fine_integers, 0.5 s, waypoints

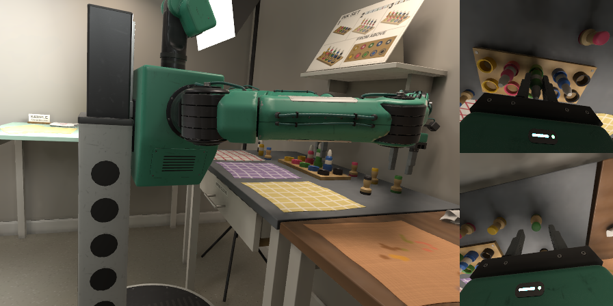R 746 -253 881, -1 0 -100, -10 -100 0, 52. L 692 57 868, -1 1 -100, -10 -99 -1, 24. Base. Camera -150 -858 1040, 42 89 -17, 91 -42 8
74602,-25330,88071,-31337,1529,93,5213,69203,5684,86830,-31313,1646,119,2416,0,0,0

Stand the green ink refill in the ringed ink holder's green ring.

74602,-25351,88058,-31348,1530,95,5213,69217,5653,85455,-31319,1646,116,2148,0,0,0
